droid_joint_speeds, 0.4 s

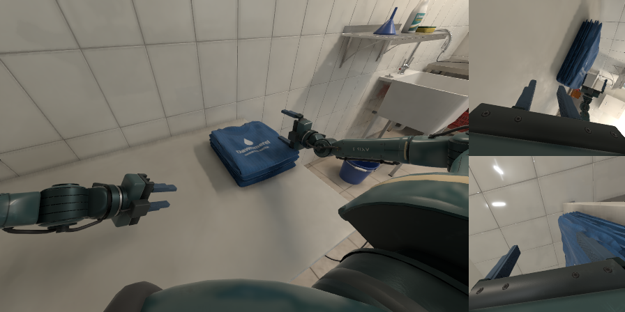R joints 62 84 -93 91 -77 -25 76, 562 -517 941, 100 1 -9, -9 1 -100, 110. L joints 111 31 -132 115 -130 7 -42, 442 -10 914, 26 -72 -64, 21 -61 77, 41. Torso joints 360. Base. Head -28 40. Camera 104 -40 1298, 68 -36 -64, -47 -88 0

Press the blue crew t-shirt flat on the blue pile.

[-0.04, -0.04, -0.02, -0.05, -0.04, -0.06, 0.04, 0.00, 0.00, -0.01, 0.00, -0.01, 0.00, 0.00, 0.00, 0.62, 0.000, 0.000, 0.000, 0.000, 0.00, 0.00]
